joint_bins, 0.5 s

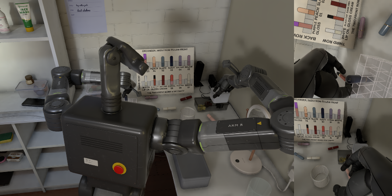R joints 32 116 -18 116 134 -44 17, 418 -348 283, 0 50 -87, 100 0 0, 20, tips 15 22 124, 15 71 125, 6 44 74, -10 40 66, -21 39 60. L joints 95 34 -91 114 39 -91 54, 537 137 111, 16 44 -88, -96 29 -3, 15, tips 15 -26 124, 15 -68 126, 7 -43 74, -10 -41 66, -21 -40 59. Torso joints 188. Base. Camera -492 -270 862, 79 21 -58, 26 -97 -1

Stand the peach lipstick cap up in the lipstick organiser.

128 128 128 128 128 128 128 54 128 128 128 128 128 128 128 128 128 128 128 128 128 128 128 138 147 154 130 158 97 152 50 128 130 128 128 127 128 128 128 128 128 128 128 128 128 128 128 128 128 128
